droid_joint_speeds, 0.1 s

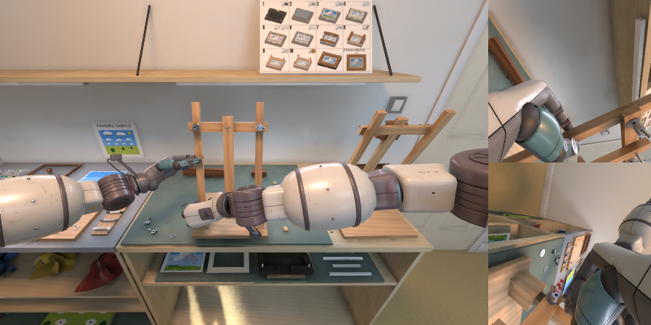R joints 113 32 -105 115 19 -25 -10, 710 150 995, 86 29 -42, -37 92 -14, 0, tips 30 54 100, 26 61 154, 8 54 93. L joints 110 62 -105 101 -127 -21 -42, 792 159 1120, 6 -98 20, -96 0 27, 1, tips 22 -44 153, 24 -74 155, 9 -56 79. Torso joints 461. Base. Head 0 30. Camera 217 0 1444, 87 0 -50, 0 -100 0

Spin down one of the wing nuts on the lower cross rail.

[-0.07, 0.13, 0.00, 0.07, -0.08, 0.04, -0.03, 1.00, 0.000, 0.000, 0.000, 0.003, -0.007, -0.009, 0.000, 0.000, 0.000, 0.00, 0.00, 0.00, 0.00, 0.00, 0.00, 0.00, 1.00, 0.000, 0.000, 0.000, 0.000, 0.000, 0.000, 0.000, 0.000, 0.000, 0.000, 0.000, 0.000, 0.00, 0.00, 0.00]
